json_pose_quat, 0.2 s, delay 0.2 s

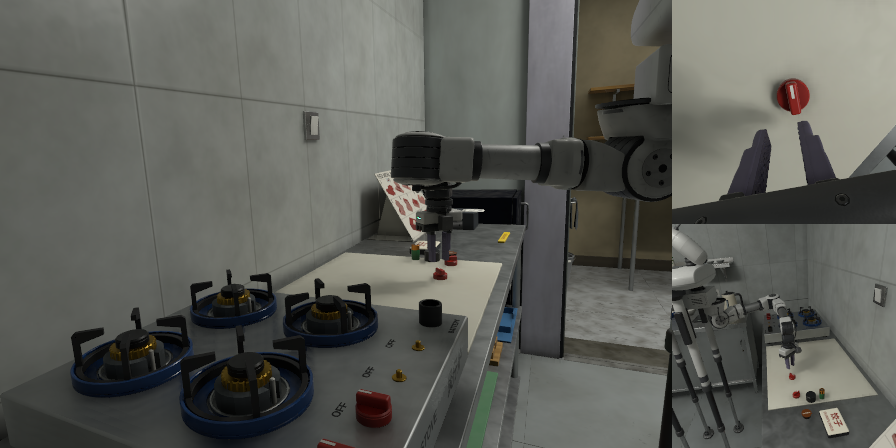R 627 -231 77, 1 1 -100, -74 -67 -1, 28. Base. Camera 372 864 372, 44 -88 -18, -90 -44 -5
{"arm": {"position": [0.627, -0.231, 0.077], "rotation": [0.005, -0.913, 0.408, -0.002], "gripper": 0.028}, "base": [0.000, 0.000, 0.000]}

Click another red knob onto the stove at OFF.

{"arm": {"position": [0.630, -0.258, 0.074], "rotation": [0.001, -0.906, 0.424, -0.004]}}
